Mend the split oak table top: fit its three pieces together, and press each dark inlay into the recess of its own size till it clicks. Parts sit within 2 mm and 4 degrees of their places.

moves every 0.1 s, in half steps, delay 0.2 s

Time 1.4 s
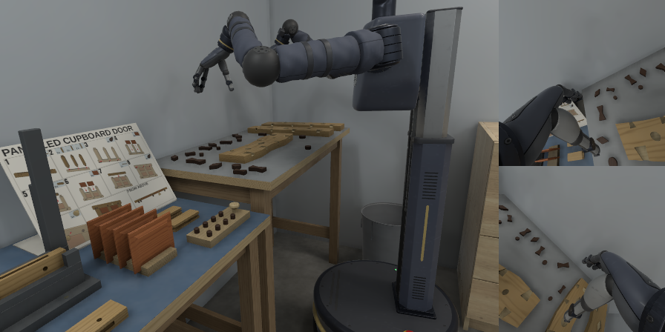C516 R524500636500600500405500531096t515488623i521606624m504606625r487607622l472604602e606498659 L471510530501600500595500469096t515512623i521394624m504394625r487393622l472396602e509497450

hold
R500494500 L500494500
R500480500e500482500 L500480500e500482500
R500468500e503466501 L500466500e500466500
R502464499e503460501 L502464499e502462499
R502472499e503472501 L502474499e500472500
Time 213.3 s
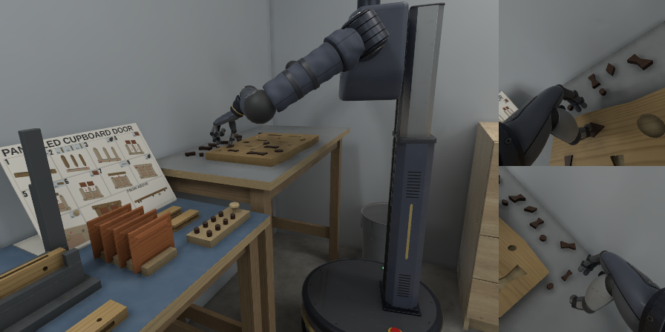C516 R528543650500600500404500530050t515514624i523580625m506579625r490540566l479539560e628482663 L472565564491600504594510468033t514476623i524428626m507428625r490459566l479461559e507523473

L465476497499520503500t501490498i499507499m500506498l500500497
L440478496500538500500t500502500i500498500m500499500r500500501l500500501e480460470
L427486495499546498500m500497501l500500502
L422494494499550498500
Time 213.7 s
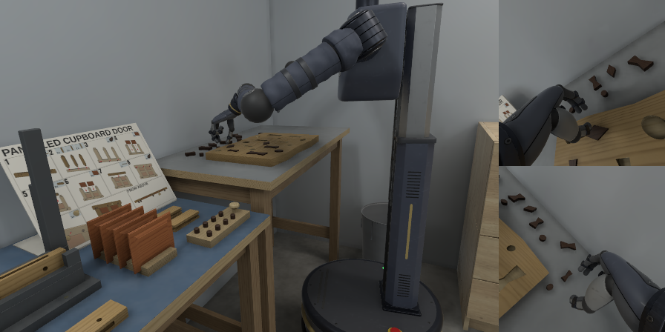C516 R527544651500600500404500530050t515514624i523580625m506579625r490540566l479539560e628482663 L469562564491600503592510462023t515471623i523434625m506433624r490460564l479461558e505521471

L420498495499550498500
L421500497500548500500
L428504497502546499500
L433506496502544499500e486474540
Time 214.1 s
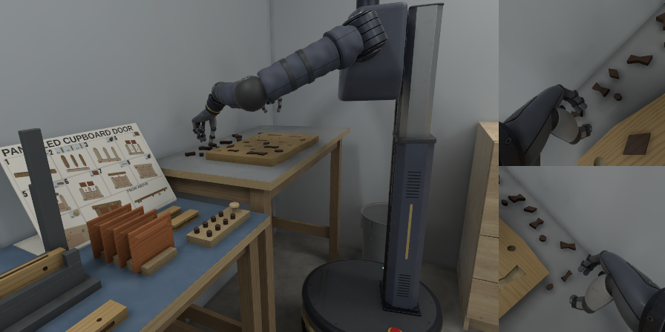C516 R527543650500600500404500530050t515514624i523580625m506579625r490540566l479539560e628482663 L453561563494600505573507432031t515476624i524430625m507430625r490460566l479461559e501513468

L446512497500532500500e494484542
L468520499501520502500e500502533
L490520499
hold
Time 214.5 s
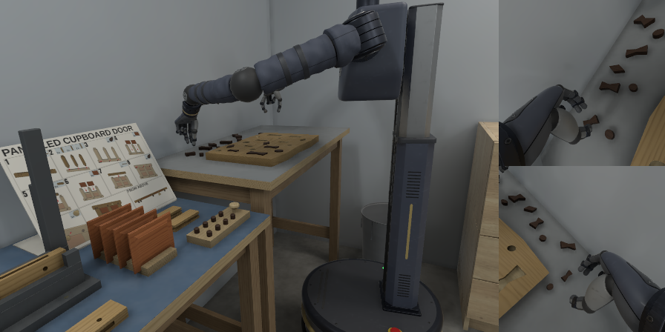C516 R527543650500600500404500530050t515514624i523580625m506579625r490540566l479539560e628482663 L438562562497600506549507413032t515477624i524430625m507430625r490459566l479461559e499508475

hold
hold
L500518500498502501500t500499500m500501500
L499534498498506501500t500491500i500509500m500510500
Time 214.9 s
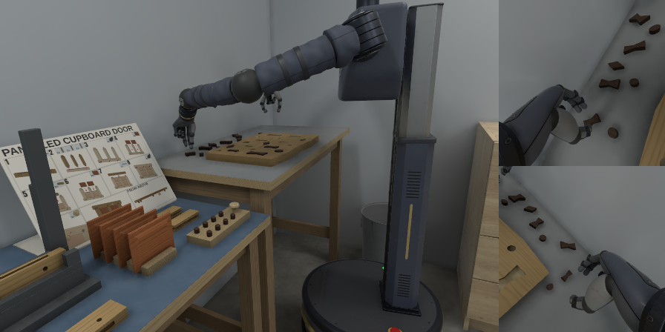C516 R527543650500600500404500530050t515514624i523580625m506579625r490540566l479539560e628482663 L437565562497600507545508411032t515477624i524430625m507430625r490459566l479461559e500509477

L499536498t500489500i500511500m500512500
L499528498t500490500i500511500m500507500
L500514500t500497499i500501499m500501499
L500504500t500502500i500502500m500502500
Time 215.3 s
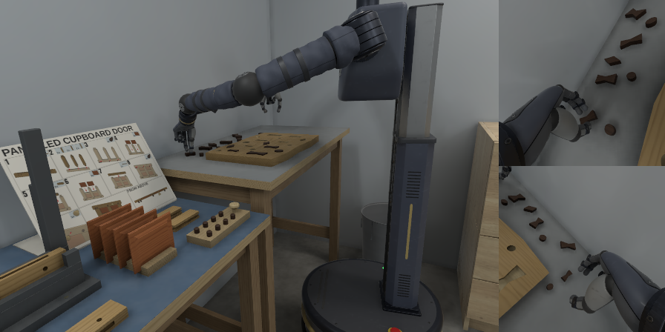C516 R527543651500600500404500530050t515514624i523580625m506579625r490540566l479539560e628482663 L437570562496600506543507410017t515470624i524437625m507438625r490459566l479461559e501511479

Lt500498500
L500500500t501493498i499505499m499505498r500500497l500500498
Lt501488496i499506498m499506497l501500497
Lr500500497
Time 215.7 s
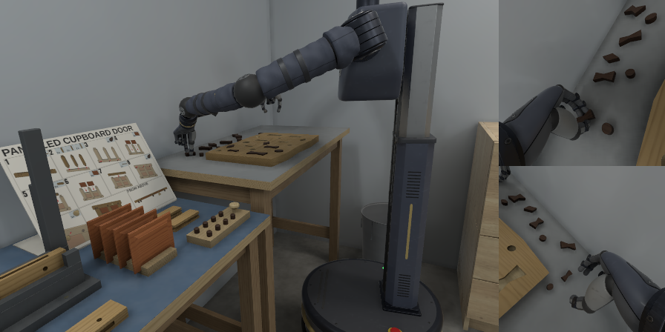C516 R527543650500600500404500530050t515514624i523580625m506579625r490540566l479539560e628482663 L437572562496600507543507410011t515467624i524441625m507441625r490459566l479461559e501512480

Lr500500497l501499497
Lt501490497r500500497
L500496500r500500497l500500498
L500478500r500500497l500500498
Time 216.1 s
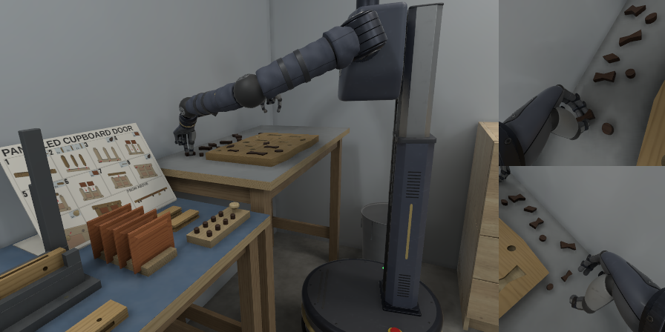C516 R527543650500600500404500530050t515514624i523580625m506579625r490540566l479539560e628482663 L437572562496600506543507410008t515465623i524442625m506442624r490460562l479460556e501512480

L506456498500504500500
L538446499502518499500r500499497l500499498
L572452501501534497500
L594470498499544498500e500496452
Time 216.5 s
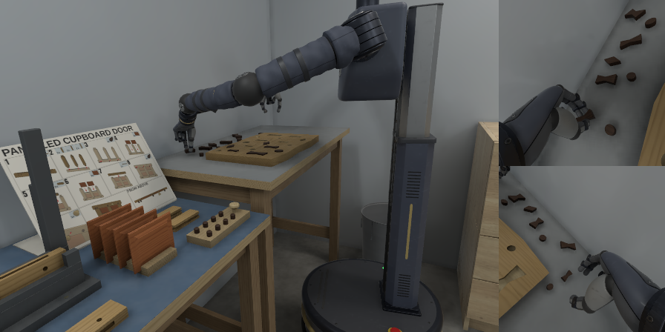C516 R527543650500600500404500530050t515514624i523580625m506579625r490540566l479539560e628482663 L437567562496600507542508409008t515465623i524442625m506442624r490460559l479460553e500510478

L604488499500550500500r500499499l500499499e503502457
L608498501499552498500
L608500501499552498500
L608500501499552498500r499499499
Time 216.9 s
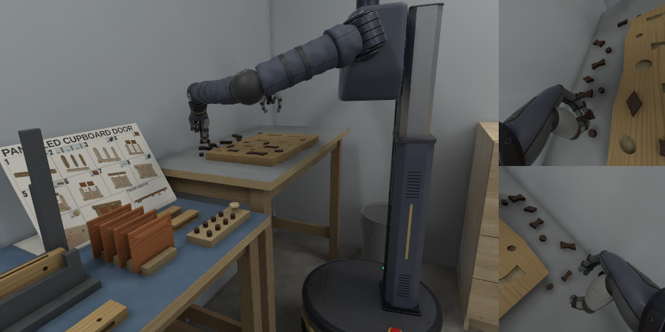C516 R527543650500600500404500530050t515514624i523580625m506579625r490540566l479539560e628482663 L456560562498600507513508401008t515465623i524442625m506442624r490459557l478459552e500509468

L610502500501552497500
L610504500501552497500
L603504500499550498500e502508503
L577508500499536498500e502504506
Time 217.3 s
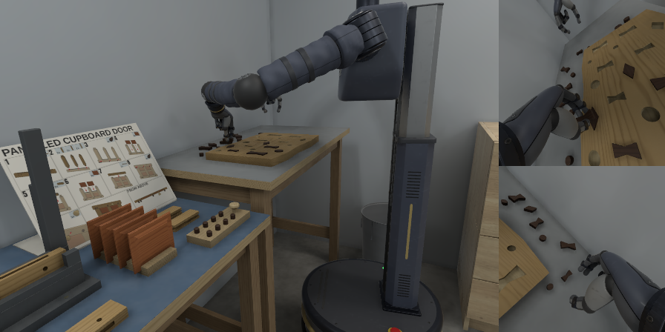C516 R527543650500600500404500530050t515514624i523580625m506579625r490540566l479539560e628482663 L479560562501600507474507404008t515465623i524442625m506442624r490458556l478458551e502513464

L544510502499522498500
L522510500
L506504498502504499500
hold
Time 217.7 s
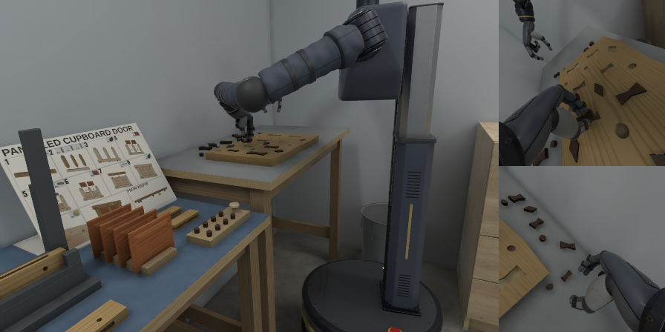C516 R527543650500600500404500530050t515514624i523580625m506579625r490540566l479539560e628481663 L496561562503600506449507414008t515465623i524442625m506442624r490457556l478458551e503514465

hold
L498510501
L497520502
L498518501t500490497i499506498m500504499
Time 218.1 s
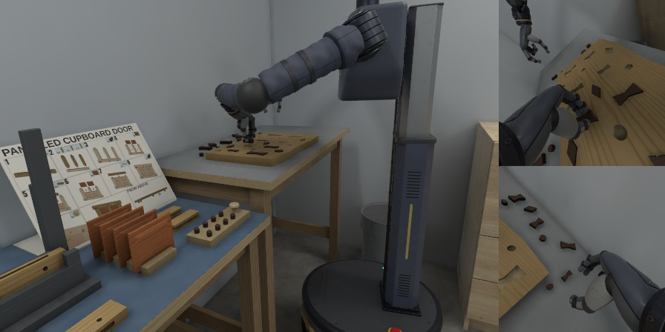C516 R527543650500600500404500530050t515514624i523580625m506579625r490540566l479539560e628481663 L497562562504600507447508415008t515465623i524442625m506442624r490457556l478458551e503515465

L500512500
L500508500
hold
L500504500
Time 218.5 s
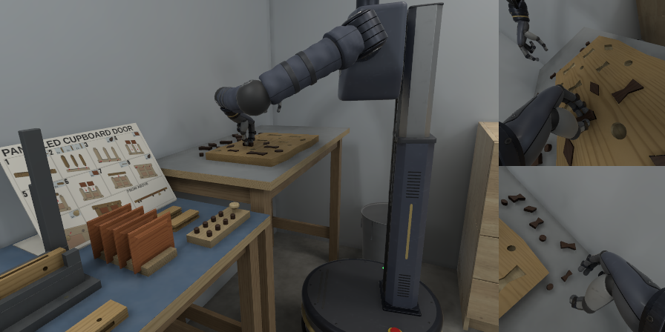C516 R527543650500600500404500530050t515514624i523580625m506579625r490540566l479539560e628481663 L497566562504600507447508415008t514465623i524442625m506442625r490457556l478458551e504516465

hold
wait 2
L500502500t500495499i499502499m500503499
L500500500t500501500i500501500m500501500
Lt500502500i500499500m500498500
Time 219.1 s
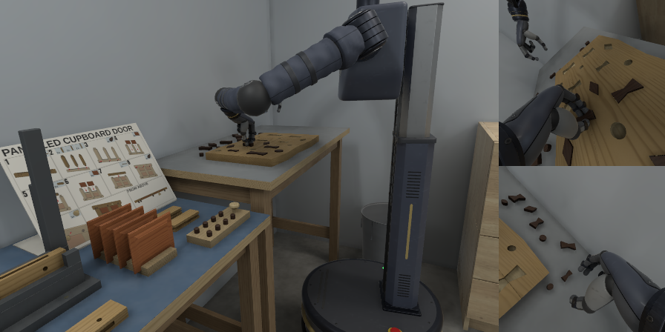C516 R528543650500600500404500530050t515514624i523580625m506579625r490540566l479539560e628481663 L497566562504600507447508415008t514465623i524442625m506442625r490457556l478458551e504517466

L500496500t500503500i500497500m500497500
L501482502t500504500i500496500m500496500
L502470506502498499500t500505500i500494500m500494500r500501502l500501501
L505480518503498498500t501503500r501503503l500500503
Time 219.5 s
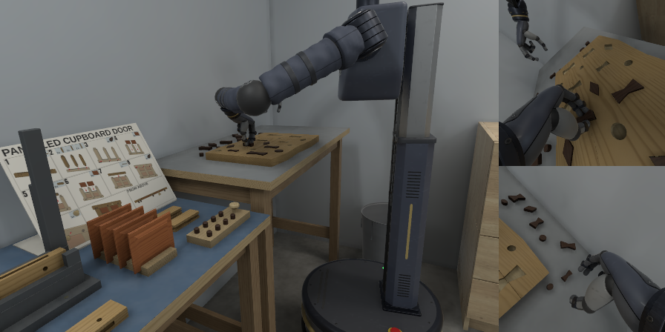C516 R527543650500600500404500530050t515514624i523580625m506579625r490540566l479539560e628481663 L497565562504600506447508415013t514468623i524440625m506439625r490457556l478458551e504516466

L509498525503500498500t501502501i500497500r500502506l500501504
L508514519r500501504l501503504
L502526506r500500503l501502504
L500530500502500499500i500499500r500500502l501501504
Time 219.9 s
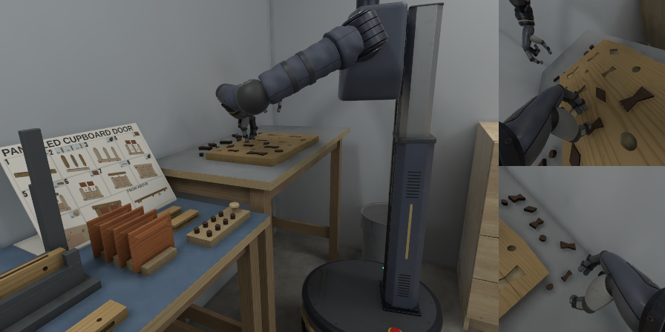C516 R527543650500600500404500530050t515514624i523580625m506579625r490540566l479539560e628481663 L498562566505600509448510415023t515472624i524435625m506434625r490460561l478459555e503516468

L499530496r500500502
L501530497r500500502
Lt500502501r500500502
Lt500503501r500500502
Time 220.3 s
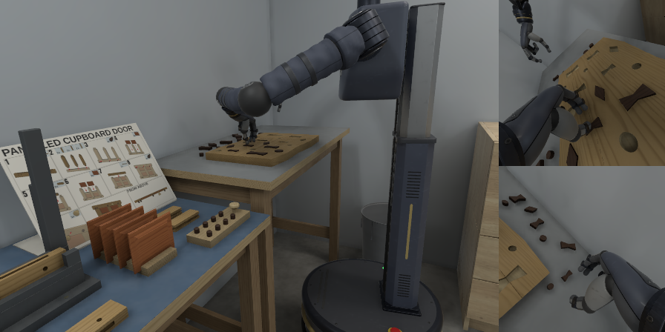C516 R528543650500600500404500530050t515514624i523580625m506579625r490540566l479539560e628481663 L498564566505599509448511415022t515471624i524434625m506434625r490460564l479461559e504517469

hold
L502526499t499509501i500495500m500495500
L501504497t499512501i500494500m500493500
L491482497501498497500t499513502e493486493
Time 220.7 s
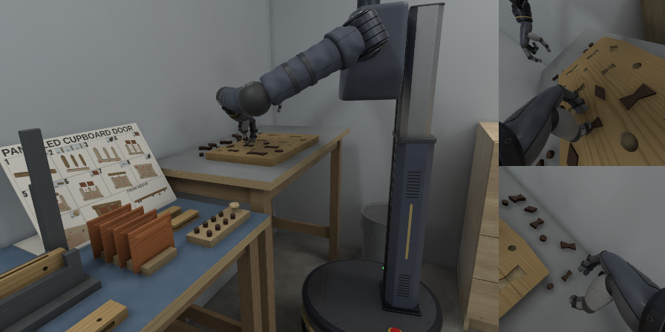C516 R528543650500600500404500530050t515514624i523580625m506579625r490540566l479539560e628481663 L498565566504600509448510415022t516471623i524433625m506434625r490460566l479461559e504517469

L452474489500486500500t500512501
L416478481500474500500t500501500
L401488476500470500500t501496500
L396496477498468501500
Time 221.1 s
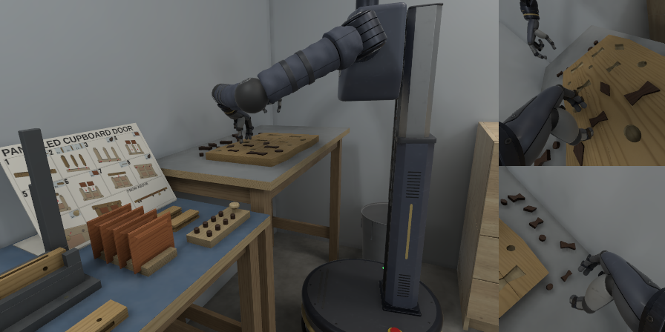C516 R527543651500600500404500530050t515514624i523580625m506579625r490540566l479539560e628482663 L491561565504600508454509412041t514484625i524428625m506427625r490460566l479461559e502515468

L395500478498468501500t500497500
L396500480498468501500e490482511
L398504479497470502500e490480518
L403508480497470502500
